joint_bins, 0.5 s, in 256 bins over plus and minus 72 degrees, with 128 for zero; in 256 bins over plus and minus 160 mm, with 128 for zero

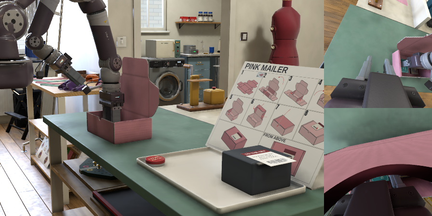R joints -22 40 40 80 0 19 15, 418 -43 28, 0 0 -100, 13 -99 0, 53. L joints -5 21 39 143 0 -69 12, 361 161 168, 72 -7 -69, 5 -99 15, 36. Torso joints 841. Base. Camera -55 -1428 357, 43 88 -18, 90 -44 0

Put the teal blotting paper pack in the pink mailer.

128 131 128 126 128 128 128 175 128 128 128 128 128 128 128 99 128 128 128 128
